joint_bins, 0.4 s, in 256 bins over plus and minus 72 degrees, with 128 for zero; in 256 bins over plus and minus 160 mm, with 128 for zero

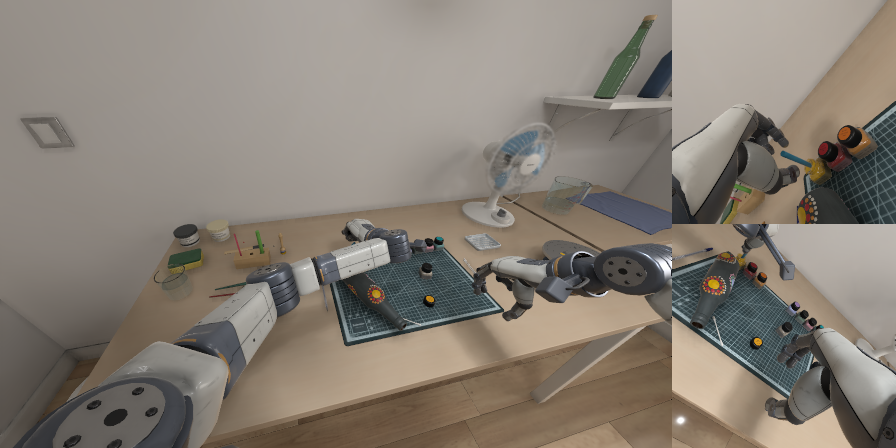R joints 85 36 -80 82 88 -59 -5, 542 -66 150, 1 1 -100, 64 77 2, 50, tips 15 14 124, 24 79 125, 6 79 125, -10 40 66, -21 39 60. L joints 60 27 -60 74 -4 -99 68, 593 294 107, 8 50 -86, -68 -61 -41, 15, tips 15 -26 125, 15 -68 126, 6 -44 74, -10 -40 66, -22 -39 59. Torso joints 482. Camera 115 48 543, 70 45 -56, 54 -84 0

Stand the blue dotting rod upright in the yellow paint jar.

128 128 128 128 128 128 128 132 128 128 128 128 128 128 128 128 128 128 128 128 128 128 128 128 128 128 127 128 129 128 41 128 128 128 128 128 128 128 128 128 128 128 128 128 128 128 128
